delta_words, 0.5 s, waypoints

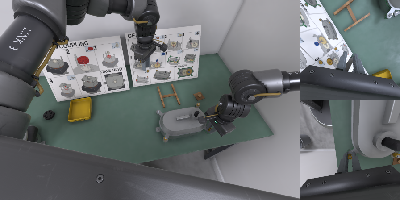R 276 601 229, 0 100 -1, -40 1 92, 12. L -20 496 521, 0 100 0, -54 0 -84, 20. Base. Head 11 57. Camera 678, 0 84 54, 100 0 0

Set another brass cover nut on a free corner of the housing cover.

R right 2 down 2 away 1 cw 67 close 12 L right 1 away 1 B500500500
